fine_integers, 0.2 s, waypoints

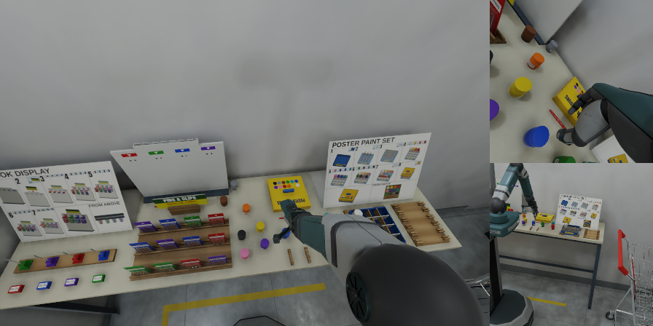R 154 547 80, 18 1 -98, -6 100 0, 21, tips 15 21 124, 15 72 125, 7 43 74. Base. Head 83 52. Camera -51 248 825, 8 62 -78, 99 -12 0
15387,54690,8028,-932,29550,31,2111,1506,2146,12445,1490,7218,12532,670,4297,7377,0,0,0,14484,8991

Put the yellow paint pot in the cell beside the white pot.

10059,54778,8045,-2175,29572,152,2083,1508,2096,12448,1484,7169,12530,667,4306,7398,-24,0,-1,14477,8990
